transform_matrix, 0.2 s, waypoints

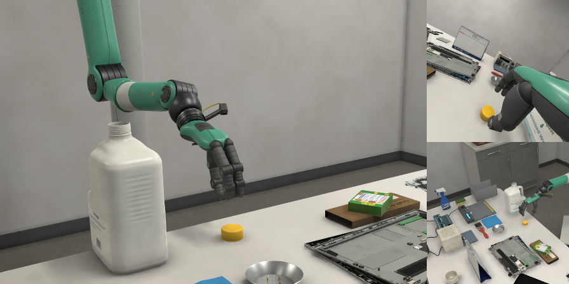R 486 493 98, 21 25 -95, 79 53 31, 68, tips 22 14 153, 34 102 155, 9 102 155. Camera 1563 771 461, -94 -26 -23, -26 96 -4
matrix: -0.579 0.789 0.207 0.486 0.811 0.529 0.251 0.493 0.088 0.313 -0.946 0.098; gripper: 0.068; thumb: 0.022 0.014 0.153; index: 0.034 0.102 0.155; middle: 0.009 0.102 0.155

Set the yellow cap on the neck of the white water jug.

matrix: -0.588 0.782 0.207 0.490 0.804 0.539 0.251 0.489 0.085 0.314 -0.946 0.093; gripper: 0.067; index: 0.034 0.101 0.155; middle: 0.010 0.102 0.155
